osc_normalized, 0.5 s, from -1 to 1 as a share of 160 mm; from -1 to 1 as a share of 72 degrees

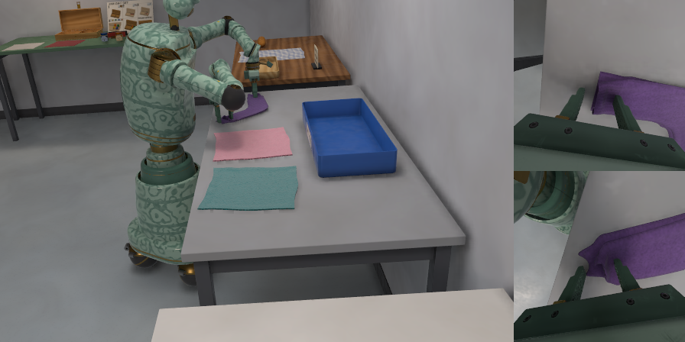R 308 -93 817, 1 -1 -100, 77 64 0, 52. L 426 236 821, 0 -5 -100, 11 -99 5, 52. Base. Camera 548 -2094 1510, -5 90 -43, 100 3 -7

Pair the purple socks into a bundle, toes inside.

[0.049, 0.034, -0.044, 0.016, -0.017, 0.001, 0.35, 0.009, -0.062, -0.047, 0.002, -0.004, 0.000, 0.35, 0.000, 0.000, 0.000]
